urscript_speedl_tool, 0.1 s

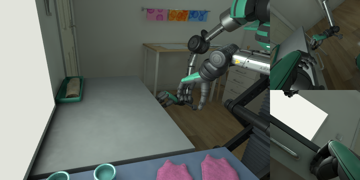R 124 421 781, -82 42 -38, -38 -91 -18, 0, tips 14 37 123, 19 48 122, 6 44 68, -10 41 60, -21 40 55. L 228 277 553, 0 100 1, 30 0 -96, 60, tips 15 -10 124, 21 -84 125, 4 -84 125, -12 -85 122, -28 -87 109. Base. Camera 1089, 1 39 92, 100 -2 0

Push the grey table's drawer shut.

speedl(in_tool([-0.006, 0.005, 0.015, 0.00, 0.00, 0.00]), a=5) # right
rq_move(254) # right
set_thumb([0.000, 0.000, 0.000]) # right
set_index([0.000, 0.000, 0.000]) # right
set_middle([0.000, 0.000, 0.000]) # right
set_ring([0.000, 0.000, 0.000]) # right
set_little([0.000, 0.000, 0.000]) # right
speedl(in_tool([0.000, 0.000, 0.000, 0.00, 0.00, 0.00]), a=5) # left
rq_move(96) # left
set_thumb([0.000, 0.000, 0.000]) # left
set_index([0.000, 0.000, 0.000]) # left
set_middle([0.000, 0.000, 0.000]) # left
set_ring([0.000, 0.000, 0.000]) # left
set_little([0.000, 0.000, 0.000]) # left
set_base([0.000, 0.000, 0.00])
